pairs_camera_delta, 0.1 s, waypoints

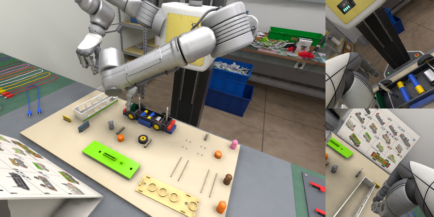R -290 -158 725, -6 80 60, -47 50 -73, 0, tips 17 40 134, 20 52 135, 7 47 73, -11 45 65. L -111 -27 726, -6 81 59, -41 52 -75, 64, tips 10 3 134, 16 -106 136, 7 -47 80, -11 -43 71. Base. Camera 505, 6 -80 -59

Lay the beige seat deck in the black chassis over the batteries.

R: position x=+0 y=+0 z=+0 rotation rx=-0.2 ry=+0.6 rz=+0.0 thumb thumb_x=+1 thumb_y=+3 thumb_z=-1 index index_x=+0 index_y=+1 index_z=+0 middle middle_x=+0 middle_y=+0 middle_z=+0 ring ring_x=+0 ring_y=-1 ring_z=+0 | L: position x=+0 y=+0 z=+1 rotation rx=+0.4 ry=+0.3 rz=-0.3 grip=+5 thumb thumb_x=-1 thumb_y=+5 thumb_z=+0 index index_x=+0 index_y=-6 index_z=-1 middle middle_x=+0 middle_y=+0 middle_z=+0 ring ring_x=+0 ring_y=+0 ring_z=-1 | base forward=+0 left=+0 turn_left=+0.0
